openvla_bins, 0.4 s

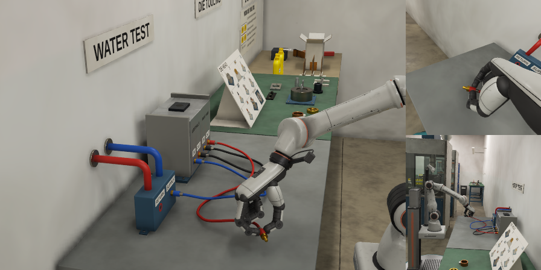R 157 267 1371, 11 99 7, -98 12 -18, 0, tips 24 51 154, 26 82 156, 9 64 89, -15 60 80, -31 59 72. Base. Camera 777, -2 -94 -35

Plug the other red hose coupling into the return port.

120 129 123 141 177 146 0 128 128 128 128 128 128 128 128 128 128 128 128 128 128 128 128 128 128
